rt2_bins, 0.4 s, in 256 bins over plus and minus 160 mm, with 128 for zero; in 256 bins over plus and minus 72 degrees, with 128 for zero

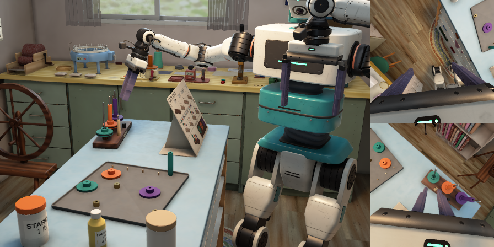R 247 -668 954, 32 -19 -93, -50 -86 1, 32. L 410 161 1101, 0 0 -100, 0 -100 0, 128. Base. Camera 1489 536 1419, -77 -55 -32, -59 81 1

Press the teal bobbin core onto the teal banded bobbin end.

0 164 198 116 128 128 150 191 128 128 128 128 128 128 0 128 128 128
